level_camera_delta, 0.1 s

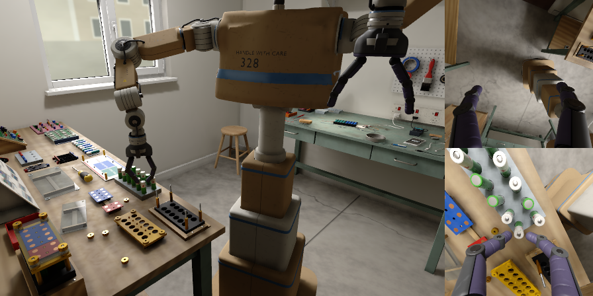R -301 491 934, 0 100 0, 99 0 16, 23, tips 0 -20 146, 0 20 147. L 310 129 583, 0 100 0, -90 0 43, 126, tips 0 75 146, 0 -74 147. Base. Camera 1371, 0 36 93, 100 0 0

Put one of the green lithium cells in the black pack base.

R501512500500500500501t500499500i500500500 L500500500 B500500500
